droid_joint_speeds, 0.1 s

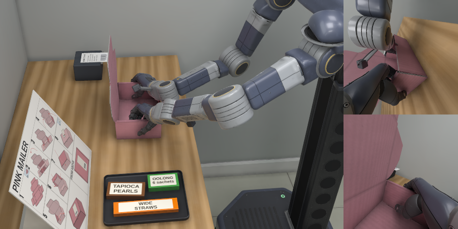R joints -1 28 -32 57 -54 -88 122, 590 -242 34, 46 -36 -81, 10 -88 46, 11, tips 13 31 124, 21 59 124, 4 54 124, -12 56 121, -29 57 109. L joints 22 75 -122 71 -49 3 94, 572 -12 38, 50 -10 -86, -5 99 -14, 11, tips 13 -29 124, 21 -53 123, 5 -56 124, -13 -58 121, -27 -60 110. Torso joints 622. Base. Camera 590 1272 1080, -8 -79 -61, -100 9 1

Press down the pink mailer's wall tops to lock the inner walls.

[0.00, 0.00, 0.00, 0.01, 0.00, 0.00, 0.00, 0.81, -0.002, -0.011, -0.008, 0.000, 0.015, -0.002, 0.000, 0.018, -0.003, 0.000, 0.019, 0.000, 0.000, 0.000, 0.000, 0.00, 0.00, 0.00, 0.00, 0.00, 0.00, 0.00, 0.82, 0.009, 0.021, -0.003, 0.000, 0.000, 0.000, 0.000, -0.011, -0.001, 0.000, -0.021, 0.000, 0.001, -0.022, 0.000, 0.000, 0.000, 0.000, 0.00]
